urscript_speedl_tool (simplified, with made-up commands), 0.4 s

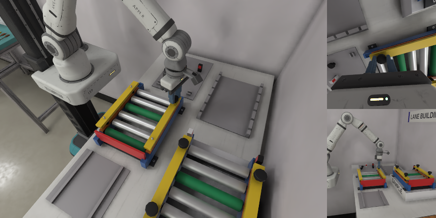R 28 524 482, -1 100 0, -63 0 -78, 28. Base. Camera 1501, -2 78 63, 100 3 0

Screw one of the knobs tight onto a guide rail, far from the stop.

speedl(in_tool([0.000, 0.000, 0.000, 0.02, 0.00, 1.97]), a=5)
rq_move(255)
set_base([0.000, 0.000, 0.000])
